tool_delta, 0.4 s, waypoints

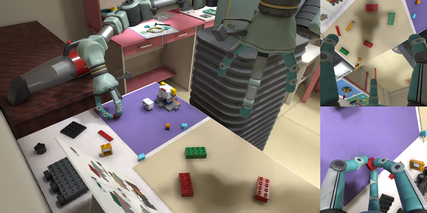R -150 553 675, 36 84 -40, -36 -27 -89, 18, tips 0 -22 146, 7 4 146, -18 12 147. L 194 256 401, 0 100 0, -57 0 82, 142, tips 0 82 147, 71 -41 147, -71 -41 147. Base. Camera 577, 1 61 79, 100 -2 0

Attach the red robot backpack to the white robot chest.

R507499494500500500485t500504499i499499499m503495498 L500500500500500500500 B500500500
